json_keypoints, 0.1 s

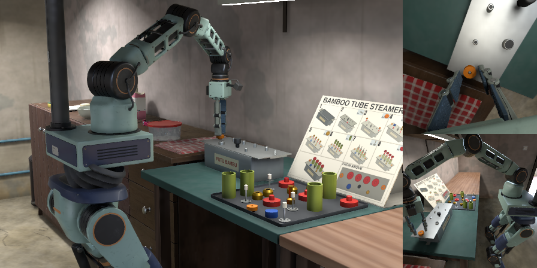R 601 304 911, 0 0 -100, -81 -59 0, 41. Base. Camera -650 -1540 1283, 53 83 -17, 84 -54 -1
{"arm": {"points": [601.2, 303.9, 1031.5, 625.5, 322.4, 911.5, 576.3, 286.2, 911.5]}, "base": [0.0, 0.0, 0.000]}

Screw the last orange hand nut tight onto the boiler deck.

{"arm": {"points": [593.2, 287.8, 1066.9, 617.2, 306.6, 946.9, 568.5, 269.7, 946.9]}, "base": [-0.1, 0.1, 0.000]}
